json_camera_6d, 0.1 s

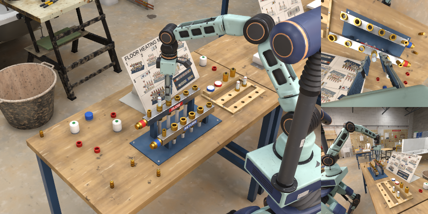R 34 -61 1771, 0 78 62, -16 61 -77, 34. Base. Camera 1253, 0 -78 -62
{"arm": {"position": [0.034, -0.061, 1.771], "rotation": [0.987, 0.101, -0.124, -0.160, 0.612, -0.775], "gripper": 0.034}, "base": [0.000, 0.000, 0.000]}

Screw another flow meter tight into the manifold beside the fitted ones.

{"arm": {"position": [0.039, -0.086, 1.756], "rotation": [0.998, -0.034, 0.046, 0.057, 0.619, -0.784], "gripper": 0.041}, "base": [0.000, 0.000, 0.000]}
